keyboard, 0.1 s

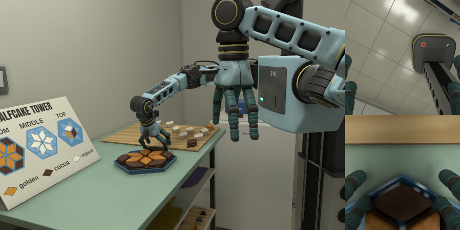R -82 377 1150, 19 87 44, 92 -1 -39, 81, tips 19 -49 131, 19 49 131, -19 49 131, -19 -49 131. L 120 148 565, 0 100 0, -12 0 99, 112, tips 19 66 131, 19 -66 131, -19 -66 131, -19 66 131. Base. Camera 419, -1 21 98, 100 4 0

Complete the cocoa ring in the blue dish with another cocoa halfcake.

R> a1 r8 w7 q2
